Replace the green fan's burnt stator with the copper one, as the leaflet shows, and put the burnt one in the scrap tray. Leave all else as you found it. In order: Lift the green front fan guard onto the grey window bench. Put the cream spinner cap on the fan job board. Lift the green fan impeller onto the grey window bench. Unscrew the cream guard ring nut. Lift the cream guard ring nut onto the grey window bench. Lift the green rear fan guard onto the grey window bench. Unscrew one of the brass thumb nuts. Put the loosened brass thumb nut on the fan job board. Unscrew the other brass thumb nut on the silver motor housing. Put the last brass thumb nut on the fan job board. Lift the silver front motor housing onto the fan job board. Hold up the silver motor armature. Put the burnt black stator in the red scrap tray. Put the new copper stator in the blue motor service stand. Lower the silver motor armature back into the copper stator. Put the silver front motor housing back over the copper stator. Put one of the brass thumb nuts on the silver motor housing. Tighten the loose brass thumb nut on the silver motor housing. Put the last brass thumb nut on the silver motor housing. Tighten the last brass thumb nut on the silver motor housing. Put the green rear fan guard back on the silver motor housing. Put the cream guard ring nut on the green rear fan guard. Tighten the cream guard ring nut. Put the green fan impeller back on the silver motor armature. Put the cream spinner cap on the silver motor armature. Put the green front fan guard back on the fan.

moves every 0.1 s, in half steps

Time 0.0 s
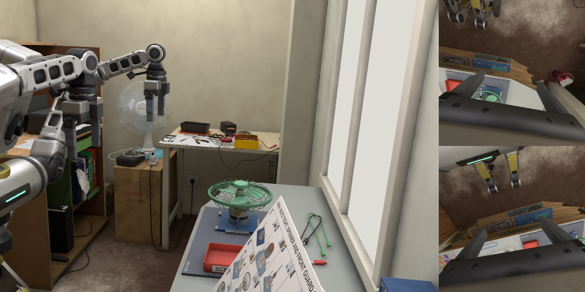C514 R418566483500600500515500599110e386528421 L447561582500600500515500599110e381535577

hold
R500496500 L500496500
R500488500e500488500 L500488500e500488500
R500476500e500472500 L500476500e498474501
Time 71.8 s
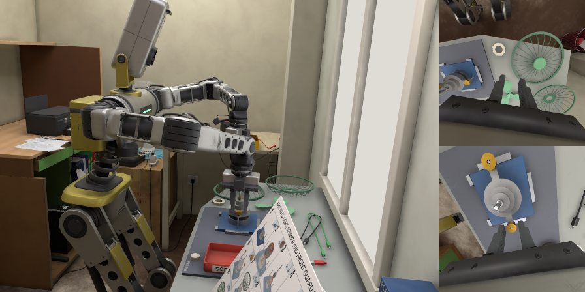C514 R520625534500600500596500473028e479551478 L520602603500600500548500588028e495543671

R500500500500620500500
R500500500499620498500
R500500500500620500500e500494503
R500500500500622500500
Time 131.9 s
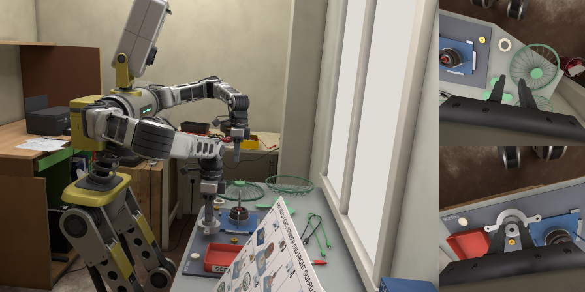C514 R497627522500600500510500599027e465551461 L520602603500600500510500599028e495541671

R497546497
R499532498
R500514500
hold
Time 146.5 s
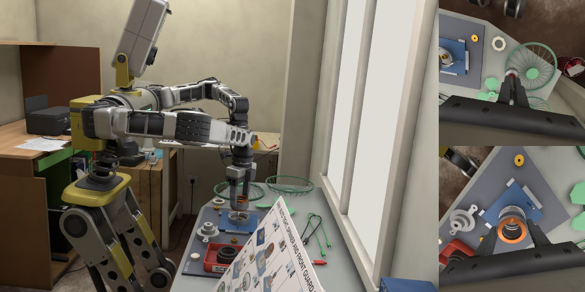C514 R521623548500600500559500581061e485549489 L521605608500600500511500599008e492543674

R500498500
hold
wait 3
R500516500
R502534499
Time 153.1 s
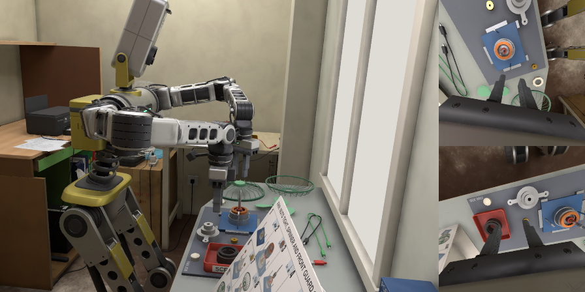C514 R502611509500600500510500599045e455545455 L521603563500600500416500555028e507538633

R466560579 L499494552500386500500
R476552556 L500496554500386500500
R487538531e524510520 L498496555500386500500
R494518512 L497498554501386502500e485482548
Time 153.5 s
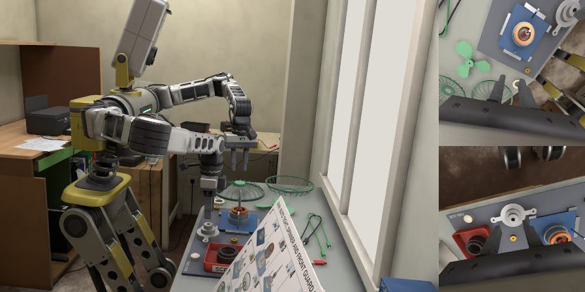C514 R497623522500600500510500599045e463549461 L521602575501600500403500474028e505535644

R498504504 L497498554501386502500e484480544
L499498552500386500500e482482545
L497502554500386500500e479488548
L500500554500386500500e480490545
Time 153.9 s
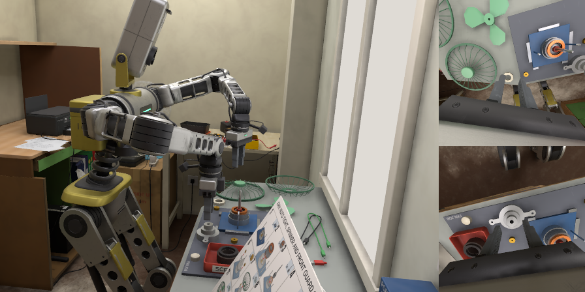C514 R497623522500600500510500599045e464548461 L520602586500600500455500411028e501531654

L499500552500386500500e478490543
L497500554500386500500e476488540
L497500554501388502500
L499502550501394502500
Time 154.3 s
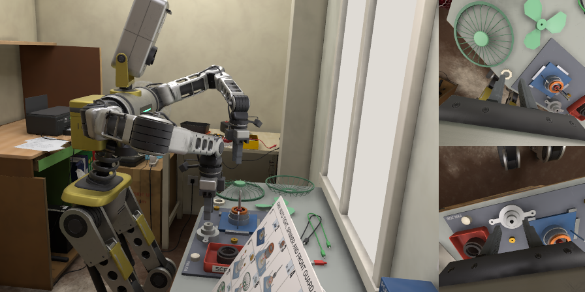C514 R497623522500600500510500599045e464548461 L520602598500600500537500407028e496529663

L500502541500414500500
L500500523500452500500
L499500506
hold
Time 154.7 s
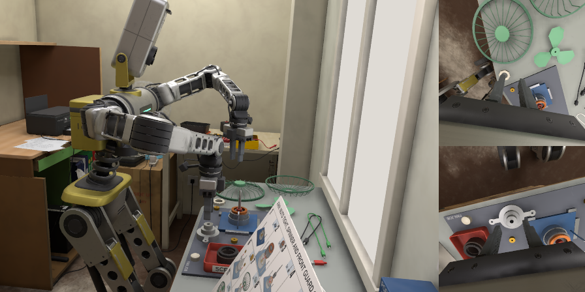C514 R497623522500600500510500599045e464548461 L520602603500600500571500429028e493529668

hold
R502524499500500500510
R502546499
R502550499
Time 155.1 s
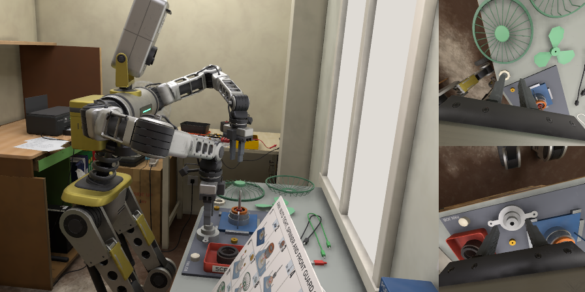C514 R497628522500600500510500599055e465550461 L520602603500600500570500429028e493529668

R500538500
R500522500
hold
R500500500
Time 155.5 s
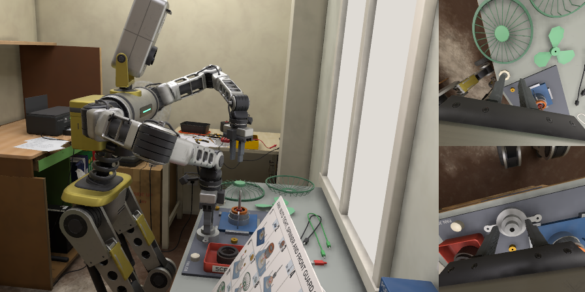C514 R497633522500600500510500599055e465553462 L520602603500600500570500429028e493529668

hold
R500498500500500500460
R500500500500500500460
R500500500500500500460
R500500500500500500490
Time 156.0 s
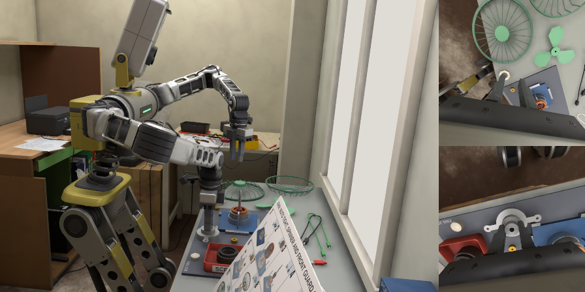C514 R497633522500600500510500599027e465553462 L520602603500600500570500429028e493529668

R500496500500500500490
R500476500500500500490
R503450503
R510422510
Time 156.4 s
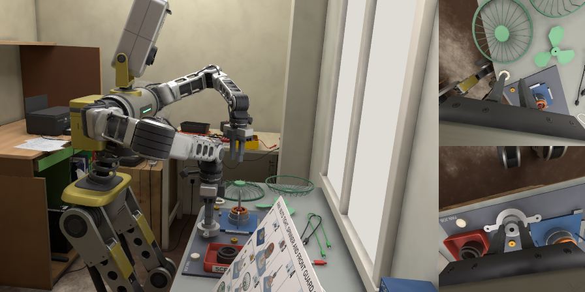C514 R497626522500600500510500599027e465551461 L520602603500600500570500429028e493529668

R519404521
R533402535
R546410548
R559424563
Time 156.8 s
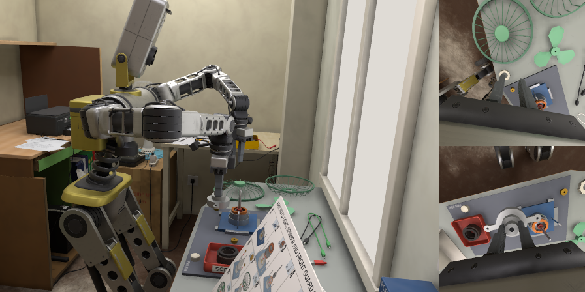C514 R505606531500600500510500599027e469542467 L520602603500600500570500429028e493529668

R568440571
R568464571
R563484565
R546506548
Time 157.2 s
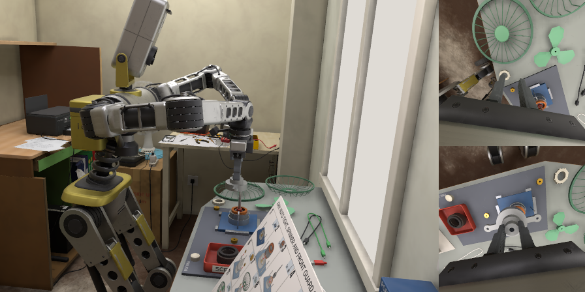C514 R519600545499600500510500599027e480539482 L520602603500600500570500429028e493529668

R530520530e520502538
R514532514e512508521
R505536503
R499526498
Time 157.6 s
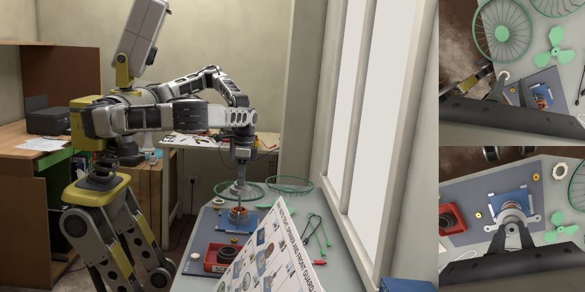C514 R522606548500600500510500599027e483541487 L520602603500600500570500429028e493529668

hold
hold
hold
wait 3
R502512499
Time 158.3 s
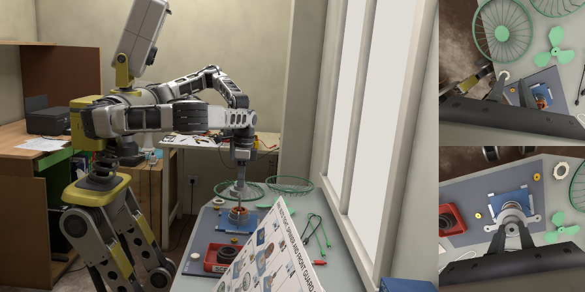C514 R522607548500600500510500599027e483542487 L520602603500600500570500429028e493529668

R502524499
R500526500
R500522500
R500520500
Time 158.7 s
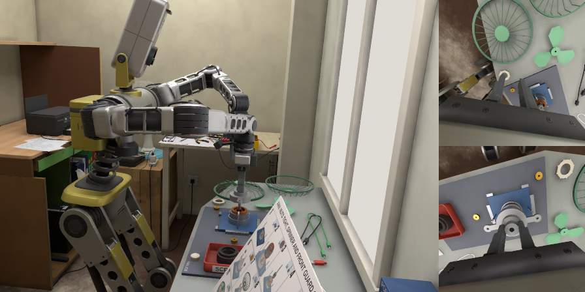C514 R522612548500600500510500599027e484544487 L520602603500600500570500429028e493529668

R500520500
R500520500
R500520500
R500520500
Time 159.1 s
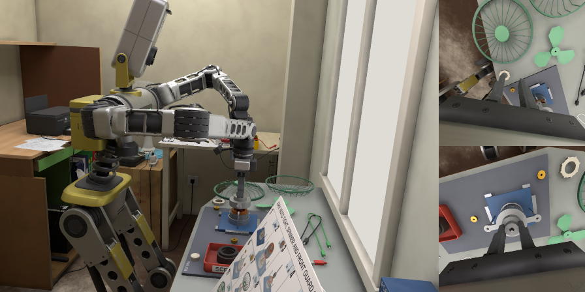C514 R522616548500600500510500599027e484547487 L520602603500600500570500429028e493529668

R500520500
R500520500
R500520500
R500520500
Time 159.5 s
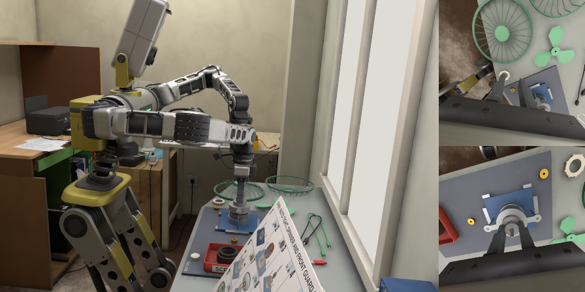C514 R522621548500600500510500599027e485549488 L520602603500600500570500429028e493529668

R500518500
R500512500
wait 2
R500500500
hold
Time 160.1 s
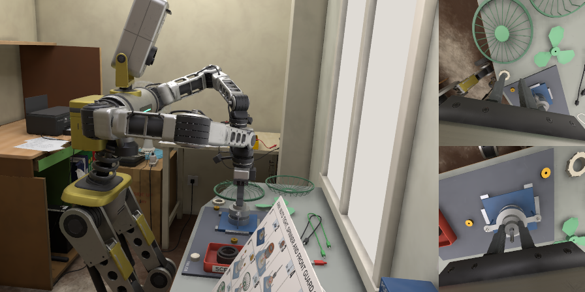C514 R522623548500600500510500599027e485550488 L520602603500600500570500429028e493529668

hold
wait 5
R500500500500500500518
hold
hold
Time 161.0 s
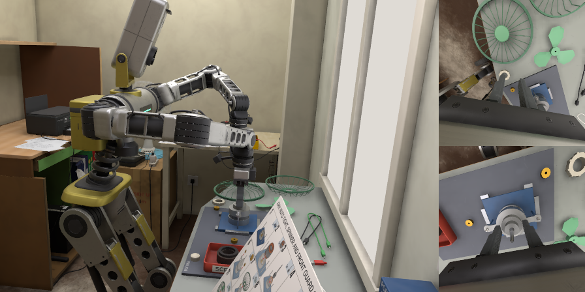C514 R522623548500600500510500599045e485550488 L520602603500600500570500429028e493529668

hold
hold
R500484500 L494508489
R500458500 L484522474
R500436497 L473538457
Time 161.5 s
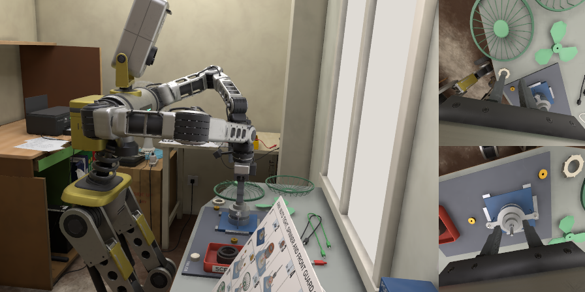C514 R522617548500600501510499599045e484548488 L518605599500600500570500429028e494530666

R499428496 L465552441
R495436481500502500500 L459562430
R488454453 L456568427
R481468420498506501500 L458570429
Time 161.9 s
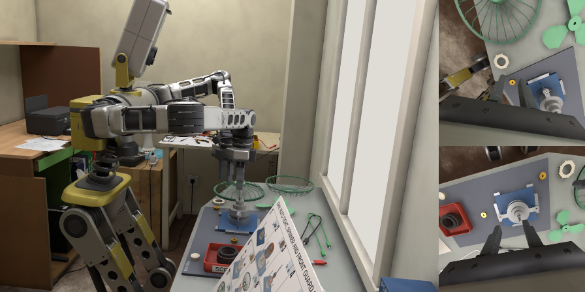C514 R520605541500600500511500599045e481542483 L509619585500600500570500429028e502534652

R474478395498506501500 L461568433
R470486380500508500500 L470560450e520528432
R469492376500508500500e421498415 L479548468
R470496377498508501500e418502425 L491530482
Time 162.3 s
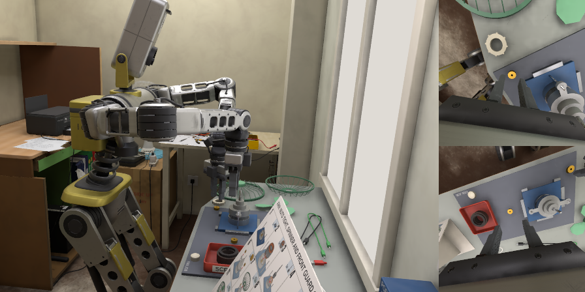C514 R514602515501600500517500598045e467541464 L503631575500600500570500429028e507540639

R470500380498508501500e420508436
R474502395498506501500e428510450 L500502500
R481502420500504500500e444508466
R489502452
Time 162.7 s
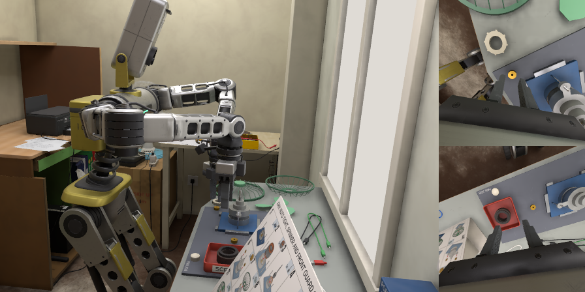C514 R509602495500600500521499598045e451543453 L503632575500600500570500429028e507541638

R495500481
hold
R500500500
L500500500500500500508
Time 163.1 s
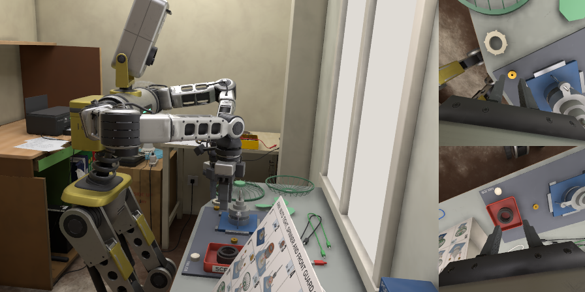C514 R508602494500600500521500598045e449543452 L503632575500600500570500429029e507541638

L500512500
L499532498
L497542500
L500538500
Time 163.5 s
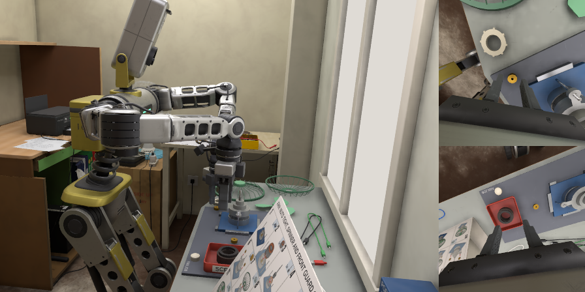C514 R508602494500600500521500598045e449543452 L503638575500600500570500429036e508544636

L500524500
L500510500
hold
hold
L500500500500500500478
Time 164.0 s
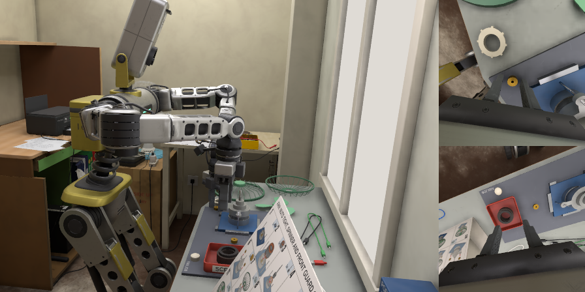C514 R508602494500600500521500598045e449543452 L503640575500600500570500429036e508547636

hold
hold
hold
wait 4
L500496500
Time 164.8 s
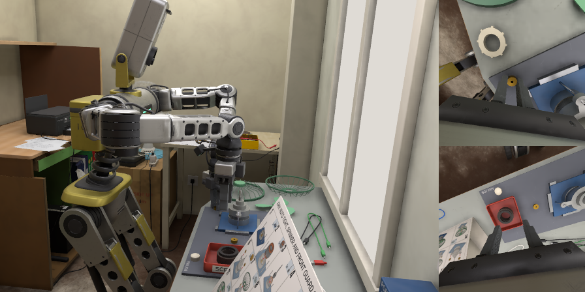C514 R508602494500600500521500598045e449543452 L503640575500600500570500429019e508547636

L505478496500496500500
L512458493500490500500
L527440483500476500500
L544430472502462499500
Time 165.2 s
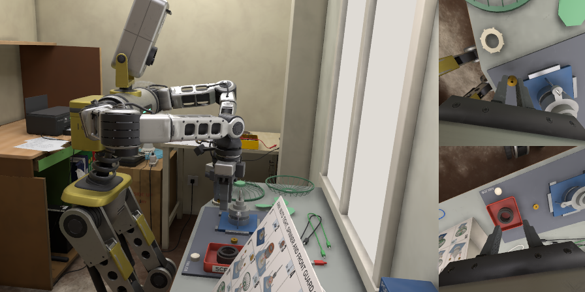C514 R508602494500600500521500598045e449543452 L507630572500600500579500438019e507542636

L555426463500452500500
L560430459500448500500
L556442465500450500500
L547460469500458500500
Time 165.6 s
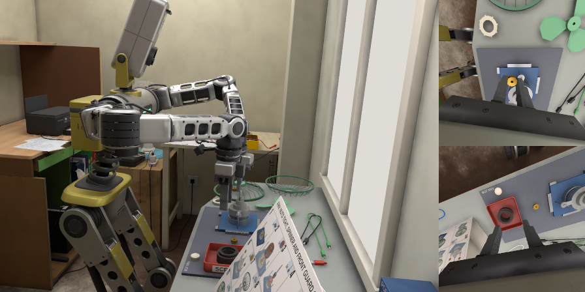C514 R508602494500600500521500598045e449543452 L519617564500600500596500471019e507537632

L535482479500470500500
L523498487500482500500
L511504494500492500500
hold
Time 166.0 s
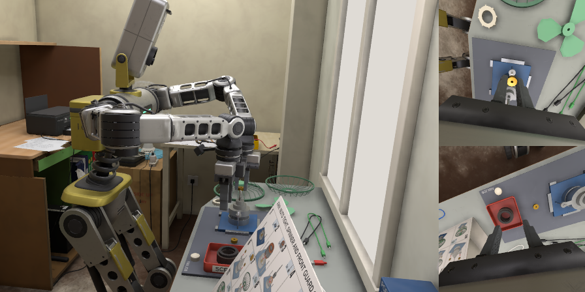C514 R508602494500600500521500598045e449543452 L523616562500600500598501482019e507537628

hold
hold
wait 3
L499518498
L500534497
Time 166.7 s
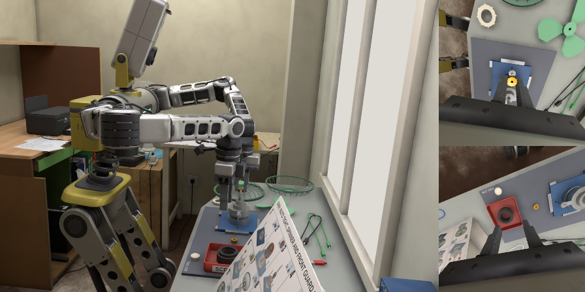C514 R508602494500600500521500598045e449543452 L523618562499600500598501482019e507538628

L500536497
L502526499499500498500
L500522500
L498520501
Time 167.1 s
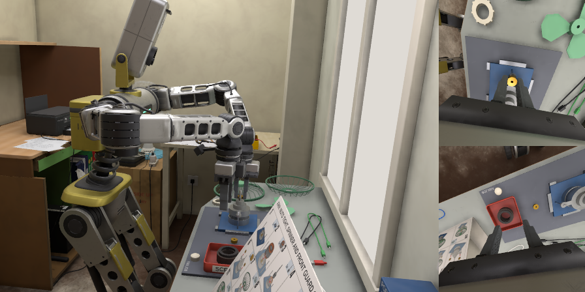C514 R508602494500600500521500598045e449543452 L523624562500600500598500482019e508541627

L500512500
hold
hold
L500504500500516500500
L500502500500536500500
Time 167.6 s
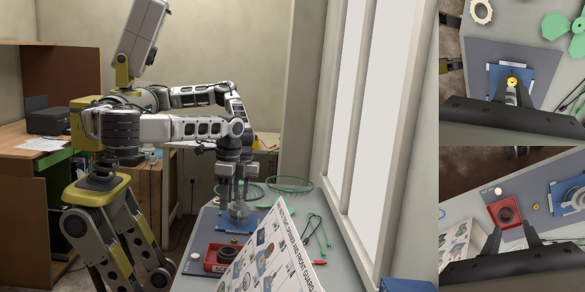C514 R508602494500600500521500598045e449543452 L523625562500600500598500478019e508542627

L500502500500570500500e500500497
L499502498500598500500
L499504498500614500500
L499504498500618500500
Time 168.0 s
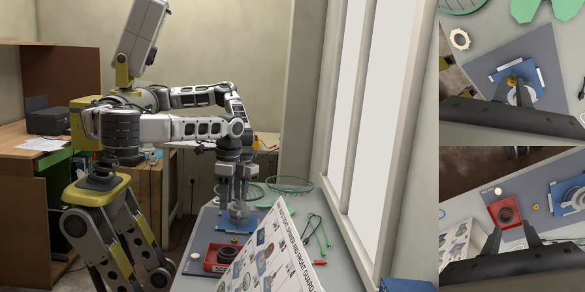C514 R508602494500600500521500598045e449543452 L523625562500600500565500424019e508543627

L499504498500618500500
L499504498500618500500
L499504498500618500500
L499504498500618500500
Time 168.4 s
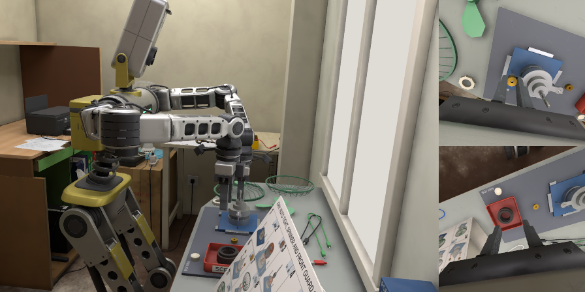C514 R508602494500600500521500598045e449543452 L523625562500600500485500401019e508546628

L499504498500618500500
L499504498500618500500
L499504498498618501500e500502500
L499504498498618501500
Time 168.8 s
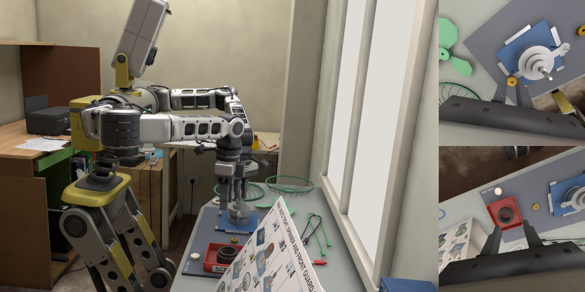C514 R508602494500600500521500598045e449543452 L523625562500600500415500447019e508547629

L499504498500618500500
L497504497500618500500
L497504497501618502500
L497504500501618502500
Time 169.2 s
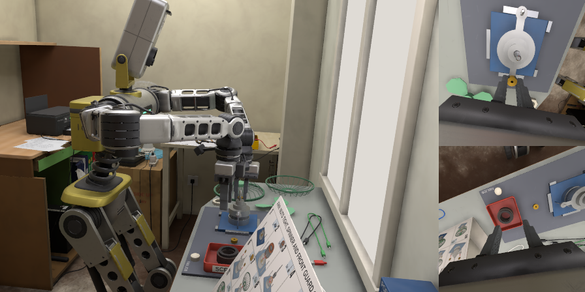C514 R508602494500600500521500598045e449543452 L523625562501600500404500530019e508548629

L497504500501618502500
L497504500500618503500
L497504500500618503500e500502500
L497504500501618502500
